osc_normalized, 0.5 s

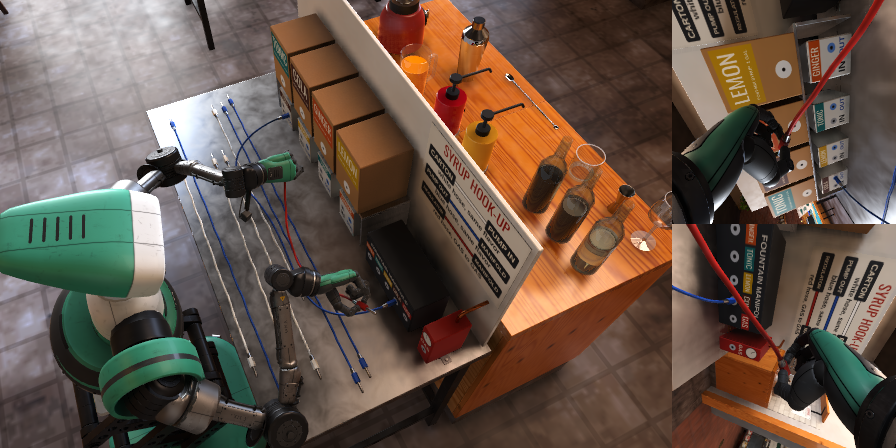R 531 -213 1042, 37 -77 -51, 90 44 -1, 2, tips 18 35 106, 18 60 108, 7 45 63, -10 44 56, -22 42 51. L 531 268 1042, 39 76 -52, -89 45 0, 3, tips 17 -35 106, 18 -59 108, 7 -46 62, -11 -43 55, -22 -42 50. Base. Camera 251 -674 2192, 23 51 -83, 91 -42 0

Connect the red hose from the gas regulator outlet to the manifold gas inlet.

[0.000, 0.000, 0.000, 0.000, 0.000, 0.000, 1.00, 0.000, 0.000, 0.000, 0.000, 0.000, 0.000, 0.000, 0.000, 0.000, 0.000, 0.000, 0.000, 0.000, 0.000, 0.000, 0.000, 0.000, 0.000, 0.000, 0.000, 0.000, 1.00, 0.000, 0.000, 0.000, 0.000, 0.000, 0.000, 0.000, 0.000, 0.000, 0.000, 0.000, 0.000, 0.000, 0.000, 0.000, -0.005, -0.712, 0.000]
